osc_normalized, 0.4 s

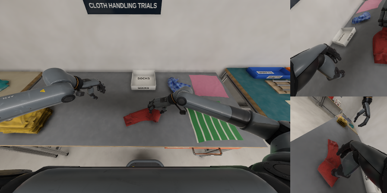R 440 -73 893, 1 15 -99, 10 98 15, 51, tips 17 13 124, 27 80 125, 6 81 124, -16 80 121. L 494 275 1009, 1 0 -100, -89 45 -1, 36, tips 17 -21 123, 26 -73 125, 6 -73 125, -15 -73 121. Base. Head 0 52. Camera 126 0 1456, 61 0 -79, 0 -100 0

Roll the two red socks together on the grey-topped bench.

[-0.012, -0.099, -0.034, 0.195, -0.034, -0.251, -0.14, 0.000, 0.000, 0.000, 0.000, 0.000, 0.000, 0.000, 0.000, 0.000, 0.000, 0.000, 0.000, 0.000, 0.000, 0.000, 0.000, 0.000, 0.000, 0.24, 0.000, 0.000, 0.000, 0.000, 0.000, 0.000, 0.000, 0.000, 0.000, 0.000, 0.000, 0.000, 0.000, 0.000, 0.000, 0.000, 0.000]
